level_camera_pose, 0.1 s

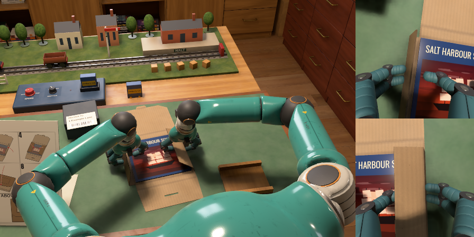R -1 913 918, -14 94 31, 95 4 30, 35, tips 0 -25 129, 12 26 131, -12 28 131. L -167 912 875, -6 93 35, 93 -7 36, 32, tips 0 24 130, 12 -23 131, -12 -26 132. Base. Camera 920, 0 65 76, 100 0 0
R500728480486594531595504530035t500500500i500500500m500500500 L458728469494593535593493536032t500500500i500500500m500500500 B500500500

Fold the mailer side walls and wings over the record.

R498729479485594531595505530020i500495499m500488498 L460728469496594535594492533018i500501500m500510497
